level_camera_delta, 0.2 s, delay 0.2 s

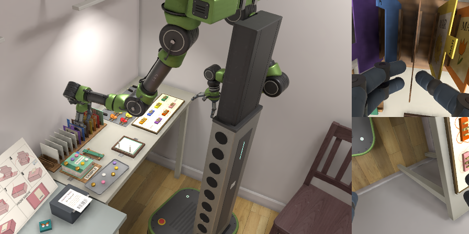R 241 1050 1548, -32 91 25, -72 -41 57, 126, tips 0 -75 146, 12 74 147, -12 74 147. L -392 1079 1361, -3 100 -6, 43 7 90, 12, tips 0 15 145, 12 -14 146, -12 -14 146. Base. Camera 1179, 5 59 81, 100 -8 0

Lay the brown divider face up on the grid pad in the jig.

R500500500500500500500i500500500m500500500 L500502500498500501493t500496500i500504500m500504500 B500500500
